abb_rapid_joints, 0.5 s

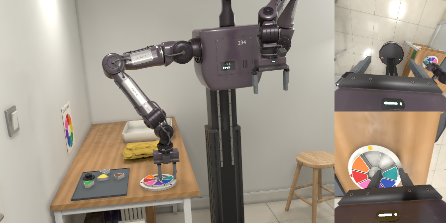R joints 2 87 -66 121 -31 -30 111, 184 -348 26, 0 0 -100, 10 99 0, 51. L joints 159 11 -136 123 -31 44 -163, 372 55 402, 0 0 -100, 0 -100 0, 110. Torso joints 832. Base. Camera 1740 -552 678, -96 14 -22, 16 98 -8
T_ROB_R: MoveAbsJ [2.1,87.4,-65.8,121.3,-30.6,-30.4,111.3], vmax, fine, tool0;
T_ROB_R: g_MoveTo 51.1;
T_ROB_L: MoveAbsJ [159.4,11.0,-136.0,123.3,-31.4,44.3,-162.6], vmax, fine, tool0;
T_ROB_L: g_MoveTo 110.0;
Set_torso [832.5];
Set_base [0.0,0.0,0.0];

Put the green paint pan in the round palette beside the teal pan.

T_ROB_R: MoveAbsJ [2.7,95.3,-64.9,127.2,-31.4,-27.5,111.6], vmax, fine, tool0;
